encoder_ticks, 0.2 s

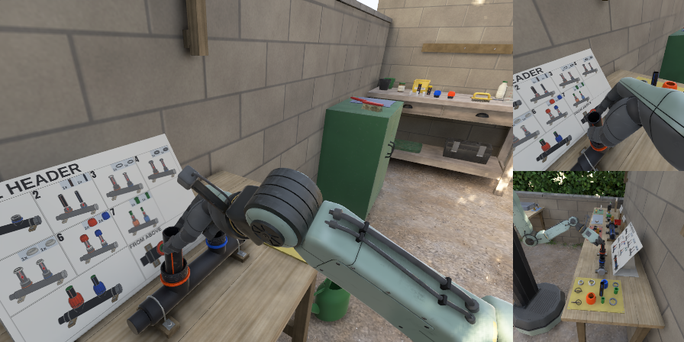R joints -24 5 113 -25 -68 86, 651 185 163, 52 48 -71, 68 -74 0, 17, tips 20 31 149, 20 80 150, 8 54 76, -14 52 68. Torso joints 730. Base. Camera 287 359 475, 63 -65 -43, -71 -70 2
1779,2103,3333,1766,1280,3021,17,20,31,149,20,80,150,8,54,76,-14,52,68,730,0,0,2048

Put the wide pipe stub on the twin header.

1790,2088,3362,1773,1269,3010,19,20,28,149,20,83,150,8,54,76,-14,52,68,730,0,0,2048
